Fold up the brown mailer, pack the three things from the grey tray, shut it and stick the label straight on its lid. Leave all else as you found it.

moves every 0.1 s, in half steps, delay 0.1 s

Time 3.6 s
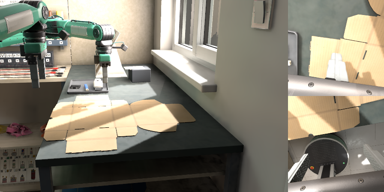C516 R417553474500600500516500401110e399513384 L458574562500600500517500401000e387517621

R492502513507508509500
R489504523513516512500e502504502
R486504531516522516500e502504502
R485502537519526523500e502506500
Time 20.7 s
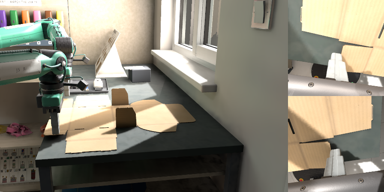C516 R435588450500600500518500402000e388527370 L416589553500600500518500402000e377521635

R497524506 L500522498
R497508512 L501510492
R494498513 L499500490
R497484510e507486507 L499484490
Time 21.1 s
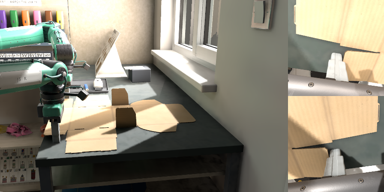C516 R435594451500600500518500402000e388529371 L417594552500600500518500402000e378524635

R497470508e507484509 L499470492
R497464512502500500500 L499464490498500500500e503480492
R494464513504500500500 L500466486496500500500e503478492
R496466518506500501500 L502466482492500499500e503490494
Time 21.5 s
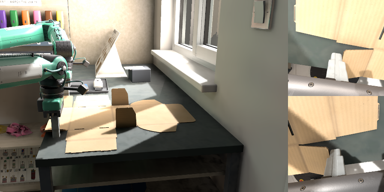C516 R435589453500600500517500402000e389527372 L417590550500600500518500402000e379522634

R493470523508500501500 L501470478490500499500e502498496
R492474529512500501500 L501476476488500497500
R492480531514500504500 L503482472488500497500
R492488533512500503500 L504488468488500499500
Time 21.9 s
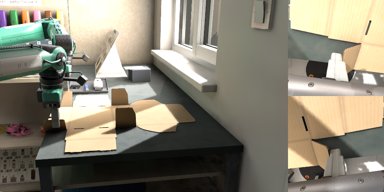C516 R434583457499600507517507402000e389525372 L418584546501600493518493402000e379520633

R493492537510500501500 L505492462490500499500
R491494541508500501500 L505494458492500499500
R490496545 L505496456494500499500
R490500545502500500500 L505500458
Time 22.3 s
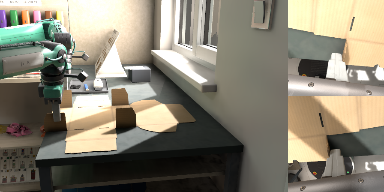C516 R432581465497599514517515403000e392525374 L419582537502599486518486403000e382521630

R491504541 L505504460
R489512537498500500500 L505512462502500498500e525498461
R489518537 L504518464
R492524533496500500500 L504524470504500500500
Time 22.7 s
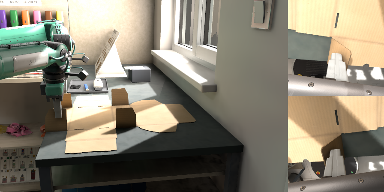C516 R431582474497599514517515403000e398525380 L421583528503599485518485403000e387521622

R492530529494500499500 L503530474504500500500
R495536522 L502536480504500500500
R496534516496500498500e516508520 L502536486504500500500
R497522508e510500515 L499522494
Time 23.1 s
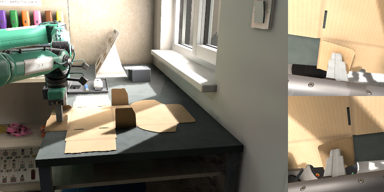C516 R430589480498599511517512402000e403527386 L422590522502599488518488402000e391524615

R498502502 L498502500
R499472494498500500500 L495474507502500500500e498480500
R502444484496500500500 L494446519504500500500
R505438460496500500500 L491436543504500500500
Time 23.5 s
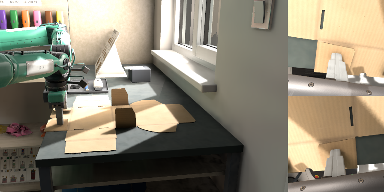C516 R430590481498600510517510402000e403526387 L422590522501600490518490402000e392523614

R507448438496500500500 L486448563504500500500
R511468427496500500500 L485468577504500500500
R513488427494498499500 L485488577504500500500
R508498455 L492498549504500500500
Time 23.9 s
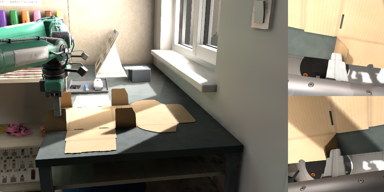C516 R432579469499600507517507402000e396523379 L420580534501600493518493402000e385518624

R502500484
L498500502
hold
hold
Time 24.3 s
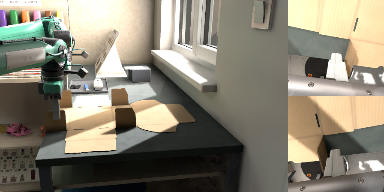C516 R433579462499600505518505402000e393523376 L419580540501600495518495402000e382518628

hold
R517498506500486498520 L498492500500516500540e500494498
R537500511500470498500 L500488500500532500540
R543502513498462500500 L500486500500536498540
